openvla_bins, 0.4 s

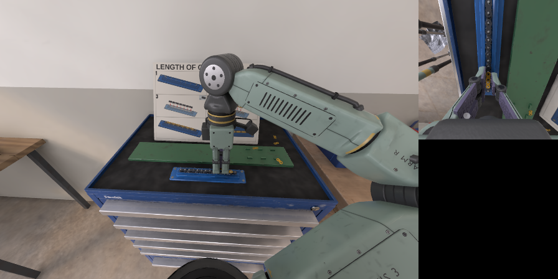R 34 77 408, 4 83 56, 6 -56 83, 9. Base. Head -1 37. Camera 353, 0 -80 -60

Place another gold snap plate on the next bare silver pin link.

128 131 130 126 128 128 0 128 128 128 128 128
